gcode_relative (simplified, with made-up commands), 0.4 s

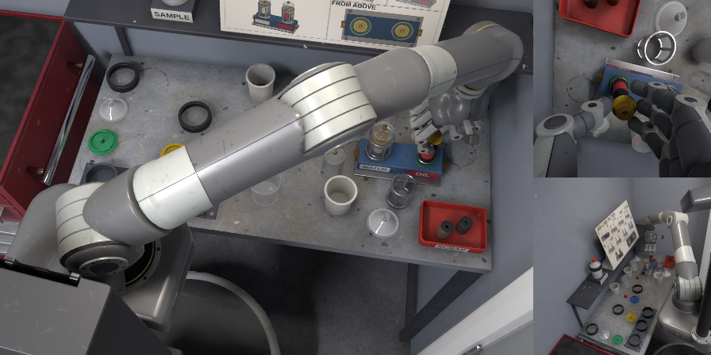R 505 -516 144, -2 6 -100, -29 96 7, 32, tips 0 -26 176, 30 19 177, 0 30 179, -30 20 177. Base. Camera -183 -330 1199, 43 12 -90, 24 -97 -1

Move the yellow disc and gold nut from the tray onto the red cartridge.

G91 G1 X-1.3 Y-4.0 Z-15.2 A0.0 B0.0 C0.0 S17.0
